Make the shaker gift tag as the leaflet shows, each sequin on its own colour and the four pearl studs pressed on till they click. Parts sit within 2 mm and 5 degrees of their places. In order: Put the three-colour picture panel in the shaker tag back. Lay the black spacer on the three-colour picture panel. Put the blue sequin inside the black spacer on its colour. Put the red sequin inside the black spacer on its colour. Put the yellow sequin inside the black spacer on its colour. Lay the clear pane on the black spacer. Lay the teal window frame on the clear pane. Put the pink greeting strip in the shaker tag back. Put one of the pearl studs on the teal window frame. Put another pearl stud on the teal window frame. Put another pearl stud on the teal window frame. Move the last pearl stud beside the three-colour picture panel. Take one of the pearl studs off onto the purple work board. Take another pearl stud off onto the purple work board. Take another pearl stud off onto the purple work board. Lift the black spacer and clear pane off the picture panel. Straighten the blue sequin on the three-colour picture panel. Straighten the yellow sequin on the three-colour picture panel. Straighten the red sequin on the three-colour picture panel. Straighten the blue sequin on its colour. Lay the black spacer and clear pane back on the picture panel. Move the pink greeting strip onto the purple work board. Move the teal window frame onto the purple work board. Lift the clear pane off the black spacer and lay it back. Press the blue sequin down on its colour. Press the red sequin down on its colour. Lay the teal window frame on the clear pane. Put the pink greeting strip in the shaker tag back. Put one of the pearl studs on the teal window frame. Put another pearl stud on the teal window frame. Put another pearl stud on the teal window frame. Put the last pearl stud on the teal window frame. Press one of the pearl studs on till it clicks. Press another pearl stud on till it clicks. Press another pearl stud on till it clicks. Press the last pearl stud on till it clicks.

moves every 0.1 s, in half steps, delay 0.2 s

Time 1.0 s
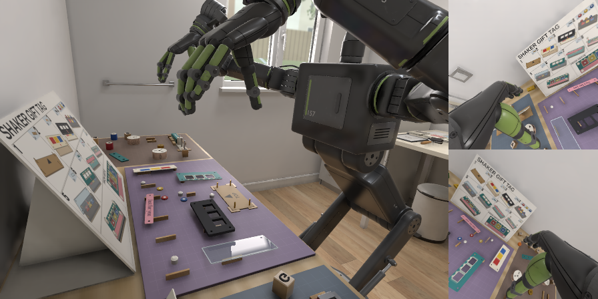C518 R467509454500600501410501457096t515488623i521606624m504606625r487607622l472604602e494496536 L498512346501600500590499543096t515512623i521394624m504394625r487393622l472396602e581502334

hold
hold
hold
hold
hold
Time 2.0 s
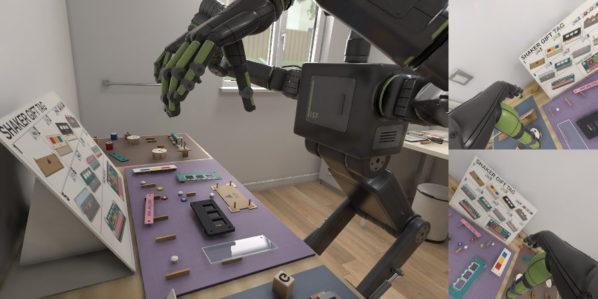C518 R467509450500600501409500459096t515488623i521606624m504606625r487607622l472604602e496496529 L495512341500600500591500541096t515512623i521394624m504394625r487393622l472396602e577502324

hold
Rr500497501
Ri501500500m501500500r500476499l501488505
Ri502500500m502500500r501442481l505457504
Ri502500500r502440455l507437480
Rr503463450l505450456
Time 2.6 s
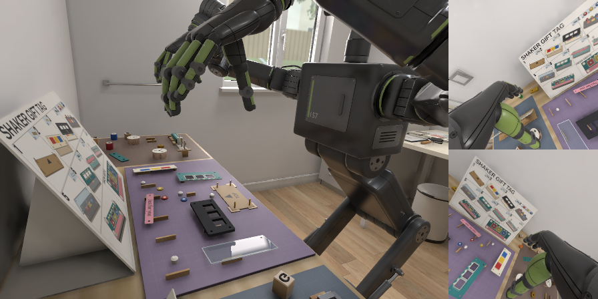C518 R467509450500600500409500459096t515488623i521606624m504606625r487599623l472602604e496496529 L495512341500600500591500541096t515512623i521394624m504394625r487393622l472396602e577502324

Rl503478458
Rl501498478
Rl500502493
Rr500500498l500501496
Rr500500498l500501497 Lr500504501
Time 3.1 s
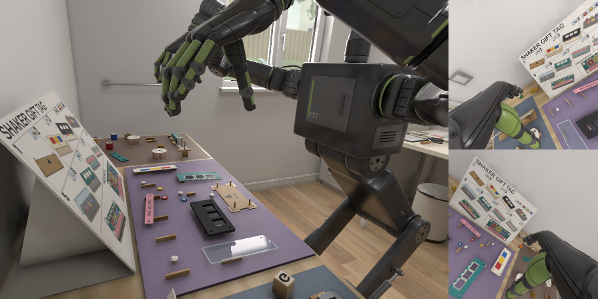C518 R467509450500600500409500459096t515488623i523606624m506606625r490540570l479538564e496496529 L495512341500600500591500541096t515512623i521394624m504394625r487393622l472396602e577502324

Rr500500497 Li501500500m501500500r500524499l501512505
Li502500500m502500500r501558481l504543504
Li502500500r502559455l507563480
Lr503537450l505550456
Lr501511468l502522458
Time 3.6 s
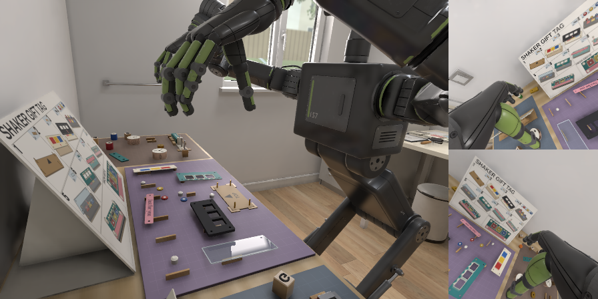C518 R467509450500600500409500459096t515488623i523606624m506606625r490540567l479539560e496496529 L495512341500600500591500541096t515512623i522395624m505394625r487423619l473413608e577502324

Lr501501489l500502477
Ll501499494
R500502500500502500500t500508501i500489501m500492500 Lr500499495l501499496
R497514500500512500500t500512501i500485501m500488500
R490536501499526499500t500513501i501487500m500488500 Lr500500497
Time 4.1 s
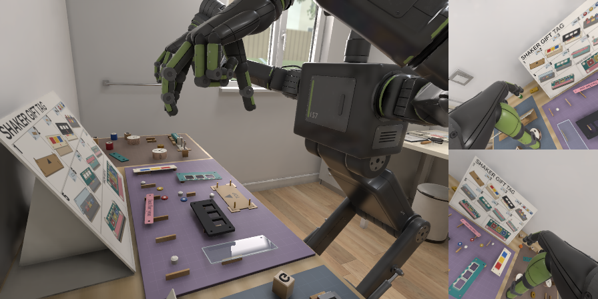C518 R467509450500600500409500459096t515488623i523606624m506606625r490540567l479539560e496496529 L495512341500600500591500541096t515512623i523394624m506394625r490460570l478462562e577502324

R480566503494548497500t500512500i501489500m500488500
R472588503494566497500t500513500i500490500m500488500
R467600502494574494500t500506500i500495500m500489500
R467604502496576493500t500505500i500496500m501495500e481528462
R467604502496578493500m500499500e484506456
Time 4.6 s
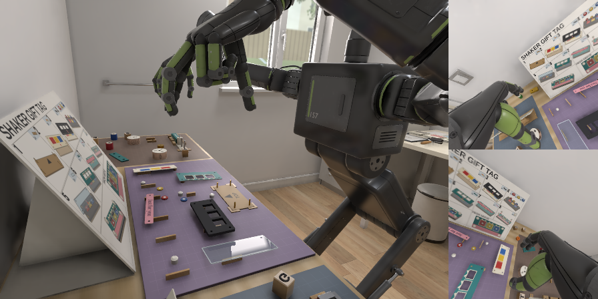C518 R462522450502600497400501491065t515506624i524585625m506588625r490540567l479539560e494500526 L495512341500600500591500541096t515512623i523394624m506394625r490460566l479461560e577502324

R467602502496578493500t501516499i499491500m500494499r500501498l500500498e486500455
R466602503496578493500t500503500i500498500m500498500r500500499l501500500e484508445
R468602504496576490500t500499500i500501500e484520442
R468602504497576489500r500500501l500500501e487520439
R472588503499568490500
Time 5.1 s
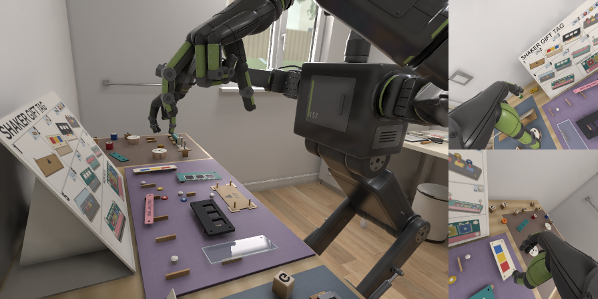C518 R453551450505599491419509558044t516519624i523577625m506579625r490540565l479539559e490504515 L495512341500600500591500541096t515512623i523394624m506394625r490460566l479461560e577502324

R479562502500548494500
R490536501499528496500
R497518503499512499500
R501510501
R500504500
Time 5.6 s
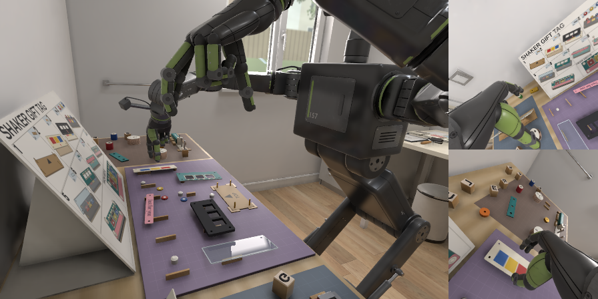C518 R446571450507599486460515590053t515513624i524580625m506580625r490540566l479539560e487510502 L495512341500600500591500541096t515512623i523394624m506394625r490460566l479461560e577502324

hold
R501498501
hold
hold
hold
hold
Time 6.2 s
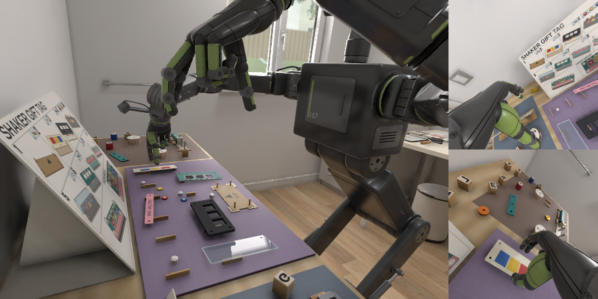C518 R446573450507599486461516591053t515513624i524580625m506580625r490540566l479539560e487511502 L495512341500600500591500541096t515512623i523394624m506394625r490460566l479461560e577502324

hold
R503496503
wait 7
R501498499
R501506496
R501516493
R501522496
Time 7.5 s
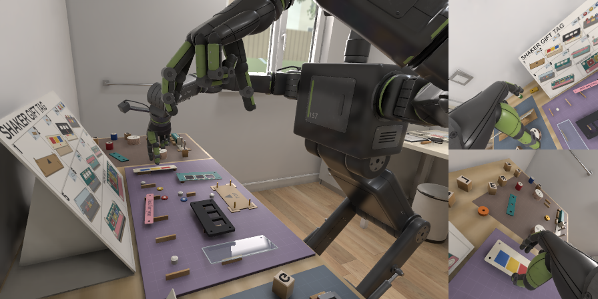C518 R446573450507599486461516591053t515513624i524580625m506580625r490540566l479539560e487511502 L495512341500600500591500541096t515512623i523394624m506394625r490460566l479461560e577502324

R501520499
R501514501
R501508501t500506500i500494500m500494500
Ri500489500m500489500
Rt500503500i500499500m500499500
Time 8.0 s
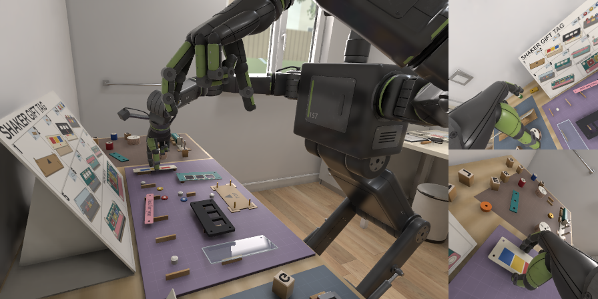C518 R446578449507599486461516591052t515513624i524580625m506580625r490540566l479539560e487514500 L495512341500600500591500541096t515512623i523394624m506394625r490460566l479461560e577502324

Rt500508499i500500499m500498498r500500498l500500499
Rt500509499m500498498r500500497l501500497
Rt500509499i500497500m500495499
R501498501r500500497l501500497
Rm500494499
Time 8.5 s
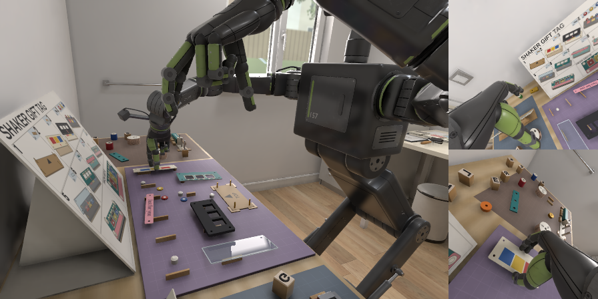C518 R446578449507599486461516591048t515515624i524578625m506580625r490540564l479539558e487514500 L495512341500600500591500541096t515512623i523394624m506394625r490460566l479461560e577502324

R501496501t501508499m500495499r500501498l500501498
R503494500t501507499m500495499r500501498
R503492500
R503486500t501509499i499496499m500494499r499501498l500501498
R501482501t501510499r499501498
